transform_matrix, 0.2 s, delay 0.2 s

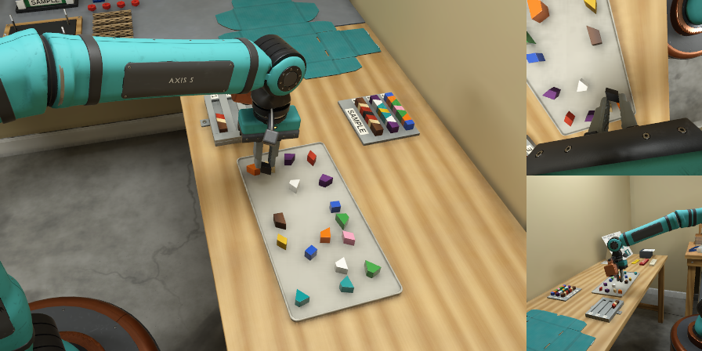R 624 -30 78, -8 3 -100, -91 40 8, 18. Camera 215 -580 758, 41 55 -73, 80 -60 0
matrix: -0.406 -0.911 -0.080 0.624 -0.914 0.405 0.027 -0.030 0.008 0.085 -0.996 0.078; gripper: 0.018

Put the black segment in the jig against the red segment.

matrix: -0.398 -0.908 -0.129 0.651 -0.917 0.394 0.056 0.113 0.000 0.140 -0.990 0.074; gripper: 0.013
